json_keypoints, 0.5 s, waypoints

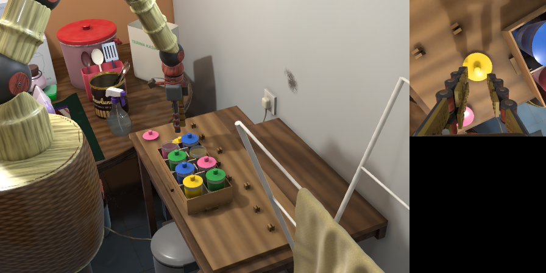R 497 400 106, 0 0 -100, -34 -94 0, 29. Base. Camera 253 -1132 1085, 18 81 -56, 97 -25 -5
{"arm": {"points": [497.8, 399.9, 225.5, 505.7, 423.2, 105.5, 489.0, 377.0, 105.5]}, "base": [0.0, 0.0, 0.000]}

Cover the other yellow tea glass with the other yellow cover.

{"arm": {"points": [497.9, 399.8, 174.1, 506.0, 423.3, 54.2, 489.3, 377.1, 54.1]}, "base": [0.0, 0.1, 0.000]}
